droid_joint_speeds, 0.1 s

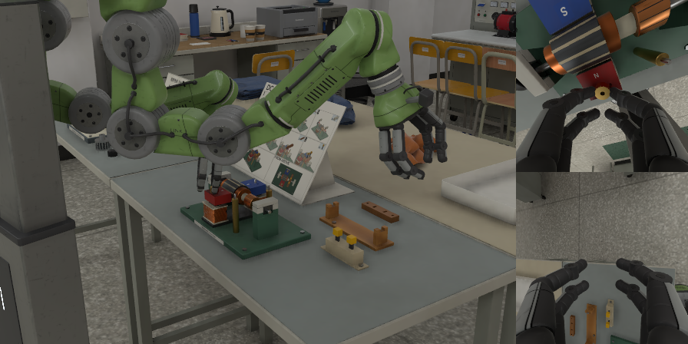R joints 55 -6 82 59 127 139 -96, 374 -614 1121, 25 -35 -90, -94 15 -32, 41, tips 19 -29 147, 18 29 147, -18 29 147, -18 -29 147. L joints -34 -28 87 45 58 -146 146, 371 1 916, -12 9 -99, -60 -80 0, 17, tips 18 16 147, 18 -16 147, -18 -10 145, -18 12 145. Torso joints 752. Base. Camera -551 -1173 1488, 64 69 -34, 72 -69 -2

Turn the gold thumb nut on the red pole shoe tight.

[0.00, 0.00, 0.00, 0.00, 0.00, 0.00, 0.00, 0.67, 0.000, 0.000, 0.000, 0.000, 0.000, 0.000, 0.000, 0.000, 0.000, 0.000, 0.000, 0.000, -0.11, 0.08, -0.42, 0.54, -0.16, -0.20, -1.99, 1.00, 0.000, -0.019, -0.006, 0.000, 0.026, -0.011, 0.000, 0.024, -0.012, 0.000, -0.020, -0.012, 0.000, 0.000, 0.000, 0.00]
